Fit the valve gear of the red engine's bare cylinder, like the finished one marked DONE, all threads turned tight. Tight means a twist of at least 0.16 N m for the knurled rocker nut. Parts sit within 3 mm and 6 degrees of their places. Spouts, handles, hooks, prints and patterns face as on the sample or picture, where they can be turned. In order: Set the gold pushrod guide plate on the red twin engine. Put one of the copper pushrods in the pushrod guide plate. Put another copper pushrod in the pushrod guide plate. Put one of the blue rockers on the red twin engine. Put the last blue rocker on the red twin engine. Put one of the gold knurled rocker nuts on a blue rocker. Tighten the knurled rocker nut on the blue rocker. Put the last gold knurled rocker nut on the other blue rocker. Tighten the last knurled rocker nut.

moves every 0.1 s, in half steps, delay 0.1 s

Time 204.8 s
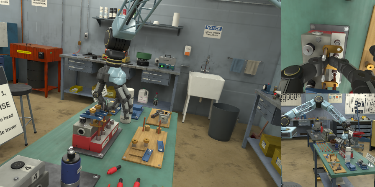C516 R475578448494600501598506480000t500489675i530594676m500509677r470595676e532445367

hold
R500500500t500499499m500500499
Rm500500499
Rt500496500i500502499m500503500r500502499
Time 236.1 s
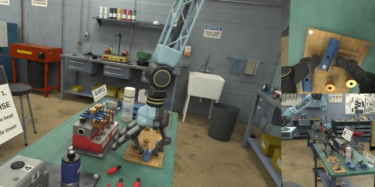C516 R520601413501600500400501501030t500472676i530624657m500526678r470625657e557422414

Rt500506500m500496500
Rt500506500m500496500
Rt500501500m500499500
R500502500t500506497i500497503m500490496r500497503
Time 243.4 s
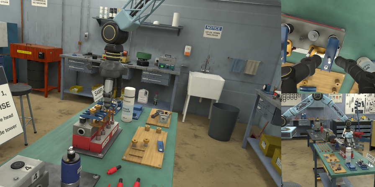C516 R475573453499600500501500600028t500474675i530615664m500525678r470615664e554426416

Rt500499500i500508494r500508494
Rr500505496
R500494500t500497500i500502498m500502500r500504497
R500482500i500501499
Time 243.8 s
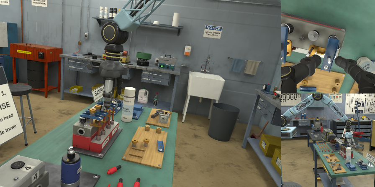C516 R475572453499600500501500600029t500473675i530623658m500525678r470624658e554426416

R502466499500502500500r500501499
R507448497500506500500
R518444492500518500500m500501500
R534454487499532498500r500503497
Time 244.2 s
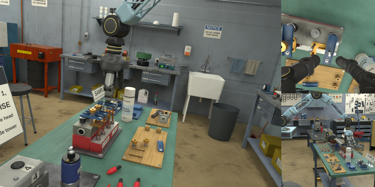C516 R476564453499600500504500600033t500471675i530625657m500527678r470623659e556422414

R549478482499544498500r500503497
R558500478499554498500
R565516474500560496500
R569524473500564496500
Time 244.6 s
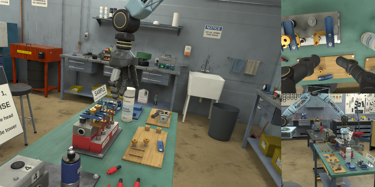C516 R489561448500600500544500590033t500471675i530625657m500527678r470622659e561413405

R570528470501564497500
R571528472501564497500
R571528472501564497500e504486471
R571530472501566497500
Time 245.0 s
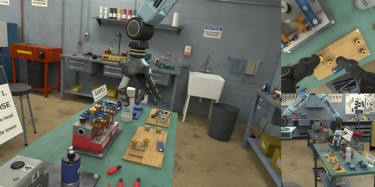C516 R504568442501600500581499559033t500471675i530625657m500527678r470622659e562409398

R572528471500566496500
R571528472500564496500r500504496
R569534473503564497500
R569538473503562497500
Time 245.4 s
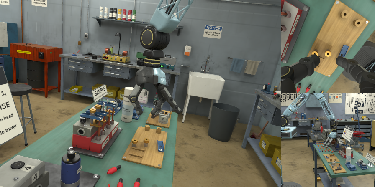C516 R517573437503600499598497520033t500471675i530625657m500527678r470622659e562408394

R563544473501556497500
R554550479501548497500
R543554484501538497500
R530556488501528497500
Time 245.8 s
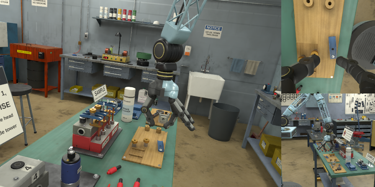C516 R531584431504600499597496477033t500471675i530625657m500527678r470622659e558411391

R519552493501516497500
R508540498500506500500
R504522498500502500500
R502508499
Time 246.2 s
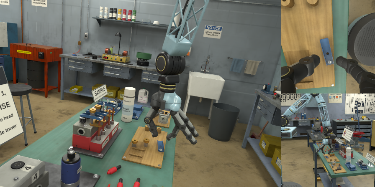C516 R534593431505600499595495470033t500471675i530625657m500527678r470622659e554416394

hold
hold
hold
R499508498
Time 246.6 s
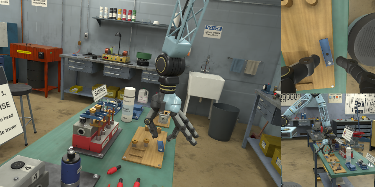C516 R534593430505600499595495470033t500471675i530625657m500527678r470622659e553417394

R498518496
R498526496
R499530498
R502526499
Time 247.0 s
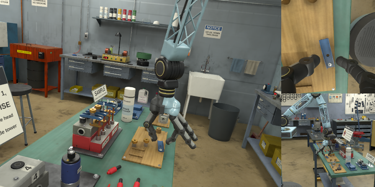C516 R533597430505600499595495470033t500471675i530625657m500527678r470622659e552419396

R500518500
R500508500
hold
hold
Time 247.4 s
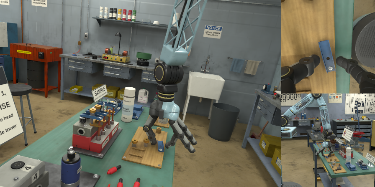C516 R533601430505600499595495470033t500471675i530625657m500527678r470622659e550422398

Rt500501500m500499500r500503498
Rt500504500m500495500
hold
Rt500504500m500495500
Rt500504500m500495500
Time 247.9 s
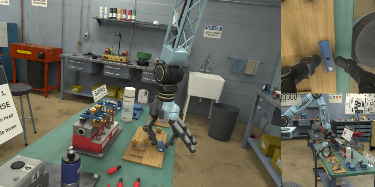C516 R534601430505600499595495470027t500473675i530625657m500524678r470624657e550422398

Rt500504500m500495500
Rt500504500m500495500
Rt500502500m500496499
Rt500507497i500494505m500488495r500495505
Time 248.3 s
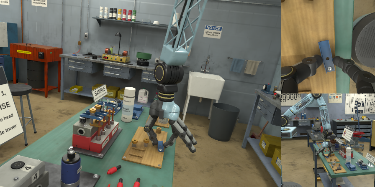C516 R534601430505600499595495470020t500476676i530625657m500520679r470625657e550422398

Rt500513495i500493506m500479491r500493506
Rt500514494i500493506m500478490r500493506
Rt500515495i500492506m500478491r500490508
Ri500492506r500494505
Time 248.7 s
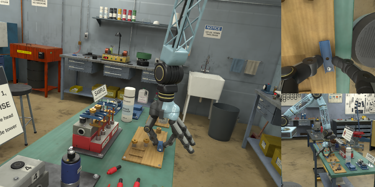C516 R534601430505600499595495470017t500478675i530619662m500518677r470616664e550422398

Ri500492506r500495503
Rt500514495i500492505r500497502
Ri500492505r500496502
R500488500i500494504r500495503
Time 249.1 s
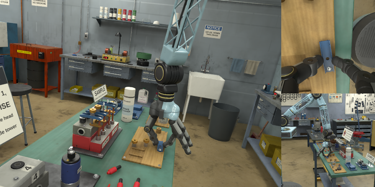C516 R534601430505600499595495470016t500478675i530607670m500518677r470609669e550422398

R500472500i500493504e519476498
R496450500498496501500i500496502r500495503e528462485
R486434502498490501500e529456467
R469426505500480500500i500498500
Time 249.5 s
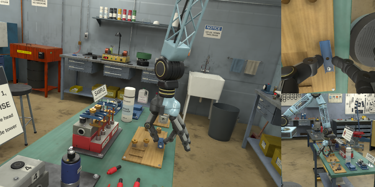C516 R533593430505600499596495472016t500478675i530600674m500518677r470603673e555415395

R451428509500470500500
R432438514500456500500i500496501r500499500
R416446519501446502500i500496502
R405452518501438502500r500498501
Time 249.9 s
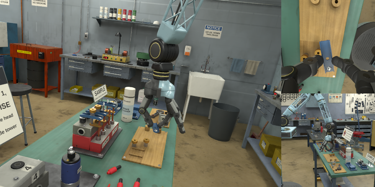C516 R524580432504600500600496492016t500478675i530598675m500518677r470601674e558411389

R401454519498436501500r500497501
R402454521498436501500
R402454521500436500500
R401454519501436502500r500497501
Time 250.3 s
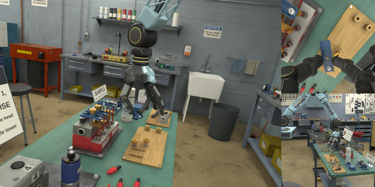C516 R500569436504600501590496544016t500478675i530595676m500518677r470597675e557412391

R404454520501438502500
R413462521500444500500e492518530
R423470516500450500500
R438488513501460502500
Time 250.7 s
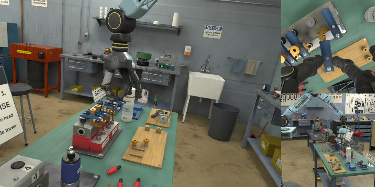C516 R480560440504600503562495578016t500478675i530595676m500518677r470595676e554416396

R453506508499470503500
R472520506498482501500
R488524503500492500500
R497516499501498502500
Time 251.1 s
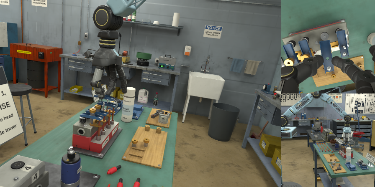C516 R472562442503600503546496589016t500478675i530595676m500518677r470595676e551422399

hold
hold
hold
R500500500
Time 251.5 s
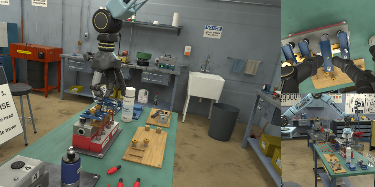C516 R472563442502600504546496589016t500478675i530595676m500518677r470595676e551422399

R501502502501496502500
R502504504503492501500
R503504505503490501500
R500506504503490501500
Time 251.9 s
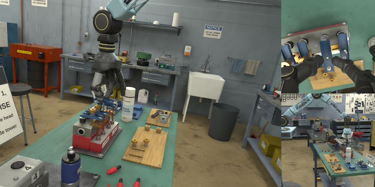C516 R472564442501600505541495591016t500478675i530595676m500518677r470595676e551422399

R502508504501492502500
R503510501
R501510502
R500512500
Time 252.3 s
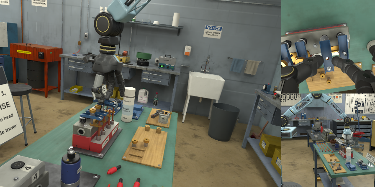C516 R472566443500600505538495592016t500478675i530595676m500518677r470595676e551422400

R500512500
R502512499
R500510500
R500510500
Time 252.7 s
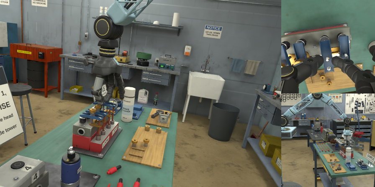C516 R472569443500600505538495592016t500478675i530595676m500518677r470595676e550424400

R500508500
R502508499t500511496m500484494
Rt500504499m500494498
Rt500499500m500500499
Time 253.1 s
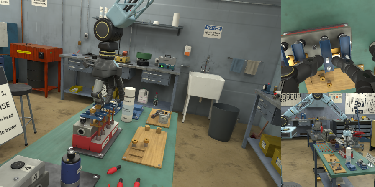C516 R472571443501600505538495592017t500478675i530595676m500518678r470595676e549424401

Rm500500499
Rt500499500m500500499
Rt500496500i500512494m500506501r500512494
Ri500519489m500506501r500520489
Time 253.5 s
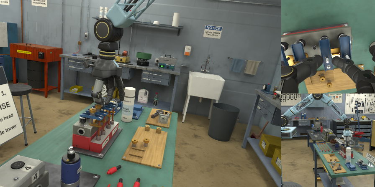C516 R472570443500600505538495592020t500476675i530597675m500520677r470598675e549424401

Ri500523486r500520488
Ri500516489r500516489
Ri500511492r500511491
Rr500507494
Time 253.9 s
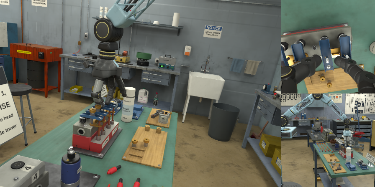C516 R472570443500600505538495592026t500474675i530619662m500524678r470620662e549424401

Ri500504496r500503497
Ri500503497r500505496
R500498500t500498500m500503500
R500488500r500503497
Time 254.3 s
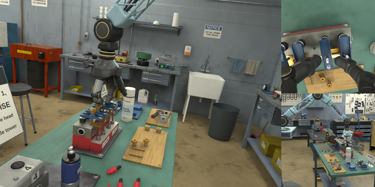C516 R472570443500600505538495592028t500473675i530624657m500524678r470624658e549424401

R500474500
R506456499500496500500
R514444498500490500500
R530448493499478498500
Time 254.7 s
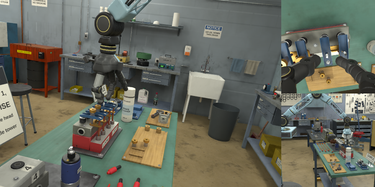C516 R473562443500600505535495594031t500472675i530624657m500527678r470625657e553419399

R547462487498464496500
R564488481497452497500
R576508478497444497500
R587524478497438497500
